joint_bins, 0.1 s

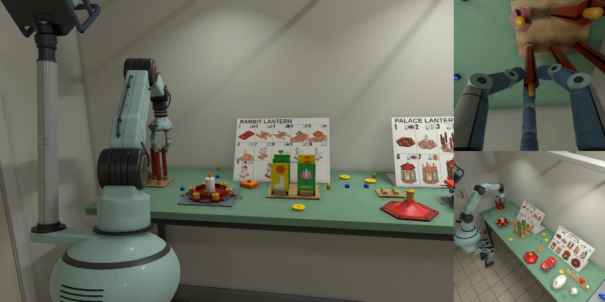R joints -15 29 71 -3 70 -40, 545 144 951, -1 0 -100, 56 83 -1, 19, tips 0 -15 146, 17 9 146, -16 9 146. Torso joints 178. Base. Camera -892 -522 1274, 95 24 -21, 24 -97 -4

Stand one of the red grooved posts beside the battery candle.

128 128 128 128 128 128 28 128 129 128 130 129 128 128 128 128 128 128 128 128
